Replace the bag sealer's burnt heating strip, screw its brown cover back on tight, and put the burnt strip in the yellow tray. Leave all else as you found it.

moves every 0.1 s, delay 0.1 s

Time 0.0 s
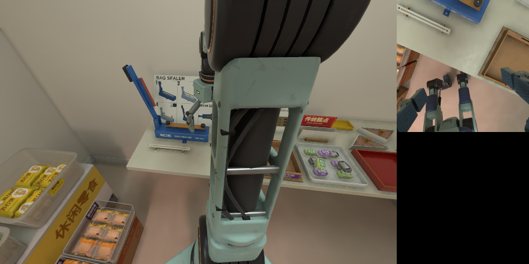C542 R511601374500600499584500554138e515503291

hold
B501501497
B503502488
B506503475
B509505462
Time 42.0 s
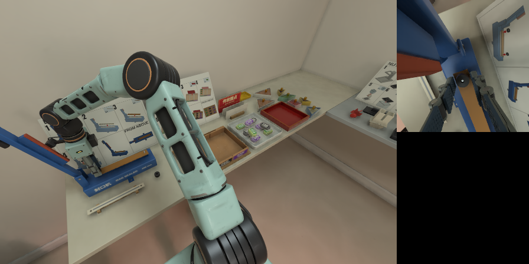C542 R396642350497600498463500593033e477537334

R500500500498560499500
R500500500498559499500
R500500500498559499500e493494488
R500500500498560499500
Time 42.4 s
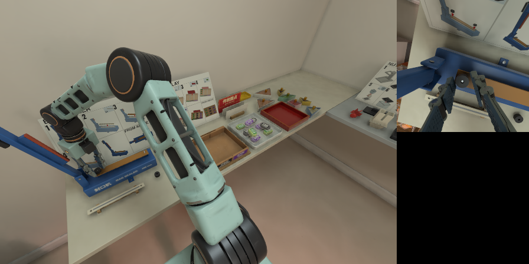C542 R396642350497600498559503580033e472532326

R500500501498560499500
R500500500499559499500
R499500500499559499500
R500500500499546500467
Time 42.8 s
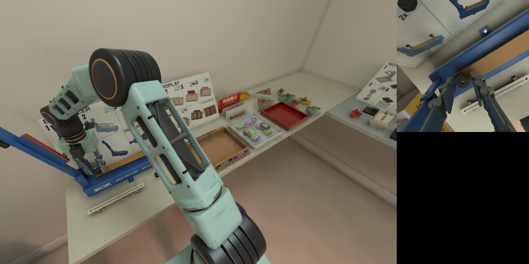C542 R396642350498600498599503515033e469531321

R500500500499522500500
hold
R500500500
hold
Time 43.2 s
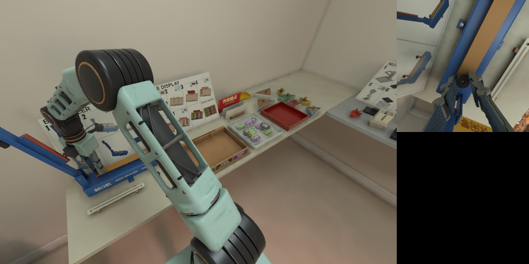C542 R396642350497600498596502473025e467530318

hold
R500500500501487500500
R500500500502463501500e507503511
R500500500502446501500
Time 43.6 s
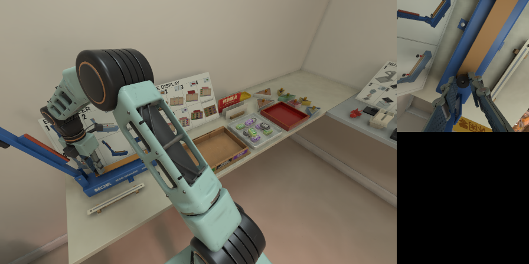C542 R396642350498600498598502480025e468530318

R500500500501441501500
R500500500501441501500
R500500500502440501500
R501500500502441501500
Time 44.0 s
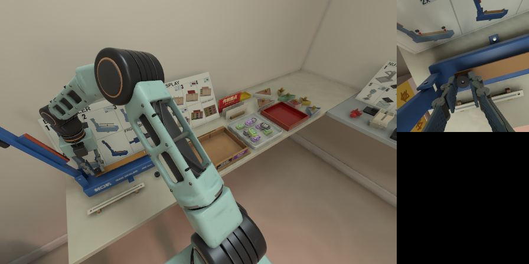C542 R396642350498600498579503561025e472532324

R501500500502440501500e510509517
R501500500502441500500
R501500500502441500500
R501500500502440501500
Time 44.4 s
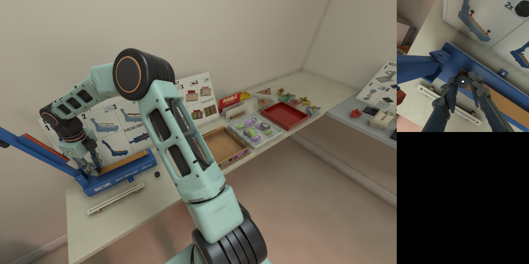C542 R396642350497600498503502600025e475535331

R501500501502441501500
R501500501502441501500e509511515
R501500501503440501500
R501500501502440502500
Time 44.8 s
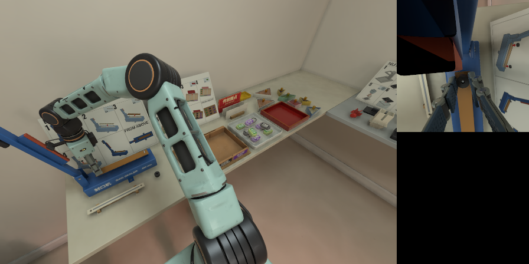C542 R396642350498600498424500565024e478540337

R501500501502441502500e509513514
R501500501502440502500
R501500501502439502500
R500500501501440501500
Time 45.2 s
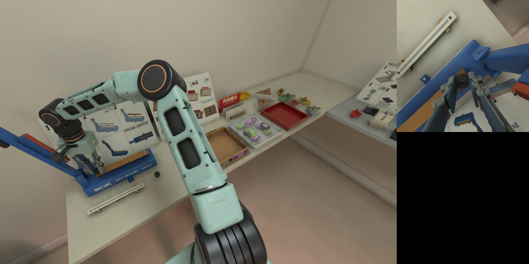C542 R396641349498600499405498470024e482547344

R500500501501441501500e506515512
R500500501501454501500
R500500501501477501500
hold
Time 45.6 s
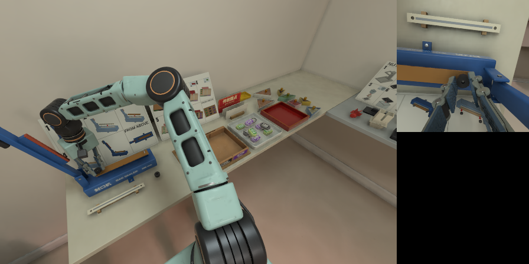C542 R396642350498600498447497415024e483551347

hold
R500500500500501500510
R500500500500501500509
R500500500
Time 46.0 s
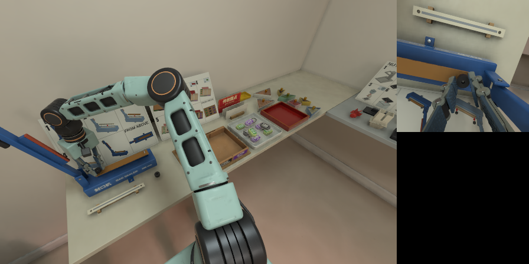C542 R396642350498600498452497412026e483552347

hold
R500500499500504500500
R500500499500525500500
R500500500499547499500e497490492
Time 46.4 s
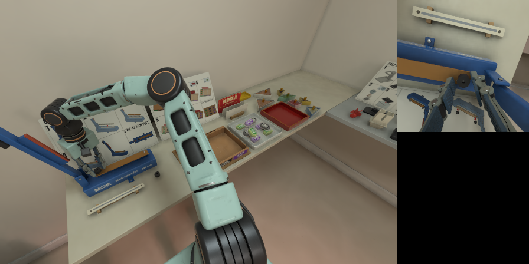C542 R396642350497600498450497414034e483551347

R500500500498558499500
R500500501498559499500
R500499500499559499500
R499500499499560499500e495487489
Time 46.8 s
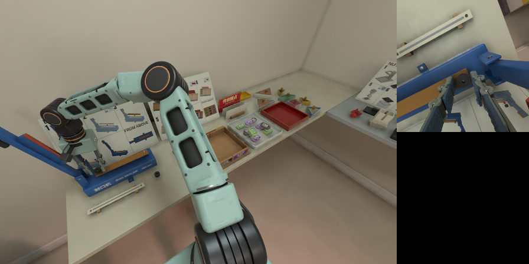C542 R396641350498600498403497475034e482546343

R500500500498559500500
R500500501498559500500
R500499500498560499500
R499500499498560499500
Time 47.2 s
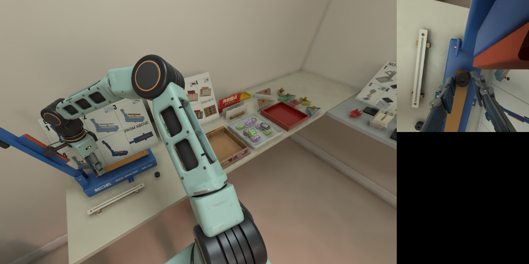C542 R396642350497600498419499559034e479540338

R500500500498559499500e493491487
R500500500498559499500
R500500501498560499500
R500500500499560499500
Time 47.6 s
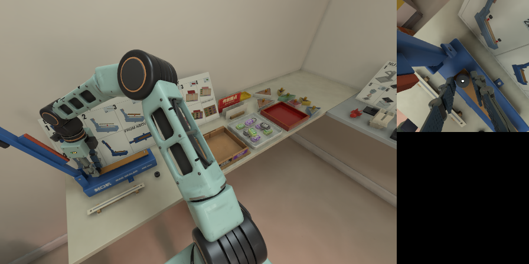C542 R396642350497600498496502600034e476536331

R500499500499560499500
R500500500498559500500e493494488
R500500500498559500500
R501500500498560499500
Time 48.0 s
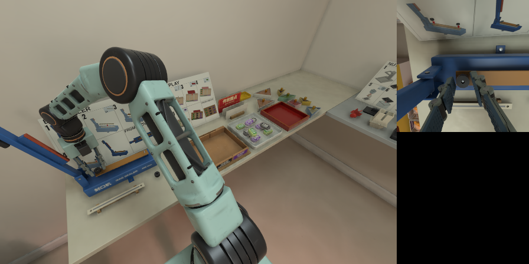C542 R396641350497600498576503565034e472532325

R499499500498559499500
R500500500498555499467
R500501500499534499500
R500500500500513500500
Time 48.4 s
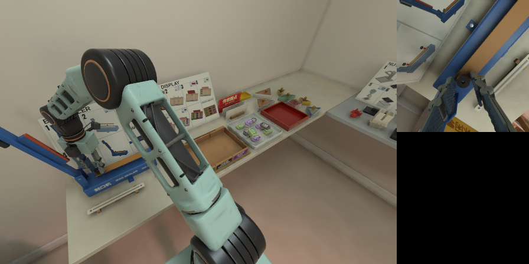C542 R396642350497600498599502484033e468530319

hold
hold
hold
R500500500501495500500
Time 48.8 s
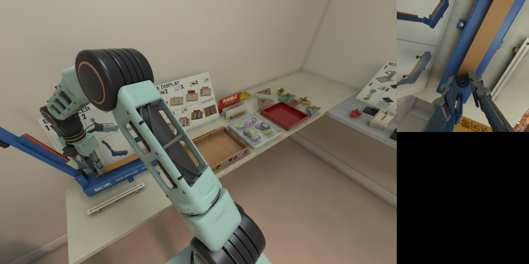C542 R396642350497600498596502472025e468530318

R500500500501475500500e506502509
R500500500502453501500
R500500500501442501500
R500500500501441501500
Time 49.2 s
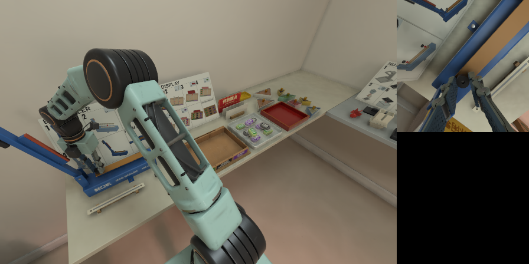C542 R396642350498600499600502509025e469530321

R500500500501440501500
R501500500502441502500
R501500500502440502500e512507517
R501500500501440501500
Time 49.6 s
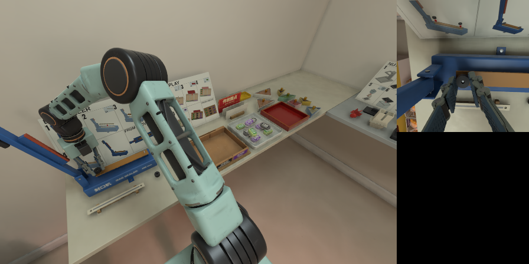C542 R396642350498600499556503583025e473533326

R501500500501440500500
R501500500502440500500
R501500501503440501500
R501500501503441501500e509510514
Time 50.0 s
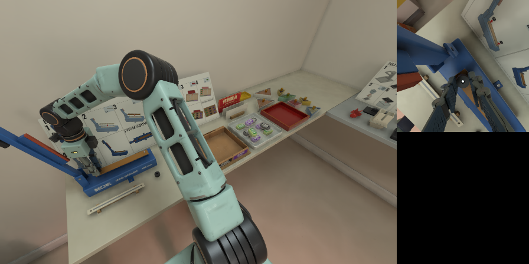C542 R396642350498600498469502595025e477537333

R501500501502441501500
R501500501502440501500
R501500501502441502500
R501499501502441502500e508512513
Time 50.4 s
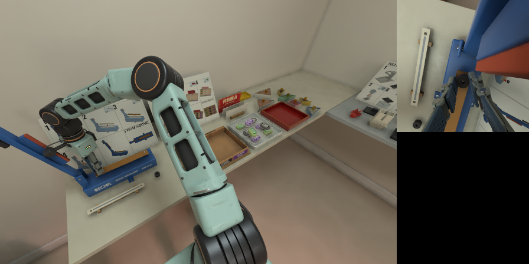C542 R396641349498600497407499536025e480542339

R501499501502441502500
R501499501502440502500
R500499501502441502500e507514511
R500499501502444502500
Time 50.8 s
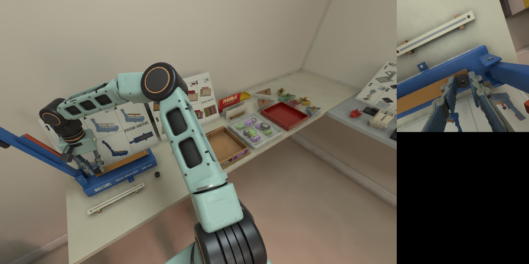C542 R396642350498600498413497450025e482548344

R500499501501464501500
hold
R500499501500498501500
hold
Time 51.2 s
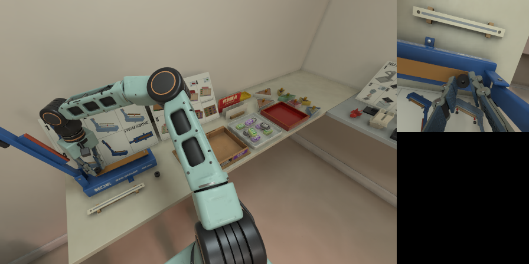C542 R396641350498600498452497412025e484551347

hold
R500499500500501500510
R500499500500501500508
R500500500
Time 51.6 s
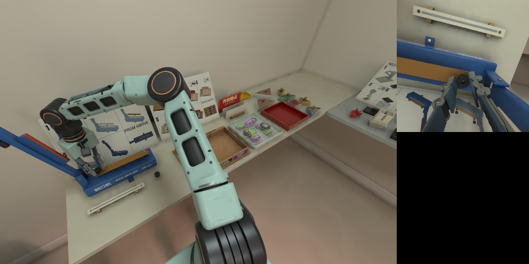C542 R396641350498600499452498412032e484551347

hold
R500501499500504500500
R500500499499525500500
R500500500498547500500e497490494
